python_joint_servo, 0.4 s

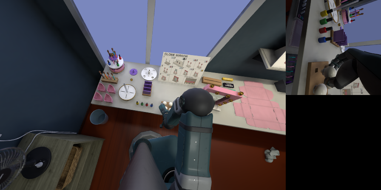R joints -75 59 132 -59 -48, 186 416 76, 51 20 -83, -36 93 0, 29, tips 15 23 124, 24 68 126, 6 67 125. Torso joints 766. Base. Head 80 67. Camera -50 231 913, 7 38 -92, 99 -17 0
arm.servo_j([-1.310, 1.026, 2.298, -1.029, -0.832])
arm.gripper.move(0.029)
arm.move_thumb(0.015, 0.023, 0.124)
arm.move_index(0.024, 0.068, 0.126)
arm.move_middle(0.006, 0.067, 0.125)
torso.move(0.766)
base.move(0.000, 0.000, 0.000)
head.move(1.398, 1.169)

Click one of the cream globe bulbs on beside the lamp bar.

arm.servo_j([-1.132, 0.860, 2.364, -0.949, -0.490])
arm.gripper.move(0.014)
arm.move_thumb(0.016, 0.033, 0.122)
arm.move_index(0.024, 0.062, 0.124)
arm.move_middle(0.006, 0.062, 0.124)
head.move(1.397, 1.169)
